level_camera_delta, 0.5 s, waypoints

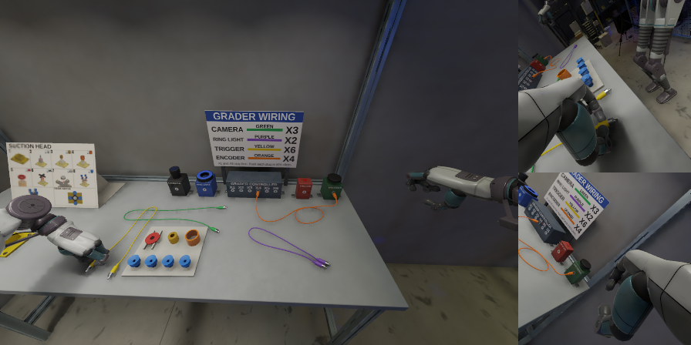R 522 389 420, 2 91 41, -43 -36 83, 16, tips 24 32 133, 25 84 135, 8 54 92. L -567 607 314, 3 100 -3, -100 3 7, 0, tips 24 -44 132, 27 -71 135, 9 -55 79. Base. Camera 1491, 0 57 82, 100 0 0

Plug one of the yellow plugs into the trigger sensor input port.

R500500500500500500501t500500500i500500500m500500500 L515316560514487512500t502491495i502511495m500500500
